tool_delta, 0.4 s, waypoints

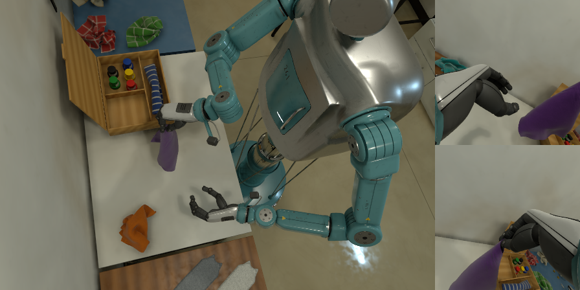R -53 847 379, -34 94 -8, -92 -31 25, 0, tips 14 41 125, 22 50 125, 4 47 124. L 64 998 216, -64 28 72, 74 -3 67, 34, tips 15 -22 124, 21 -71 125, 4 -71 125. Base. Camera 1275, 11 92 36, 99 -12 0

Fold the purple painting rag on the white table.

R508512491494483497500t503522491i497485494m501495498 L476505507490520504499t500500500i500500500m500500500 B500500500
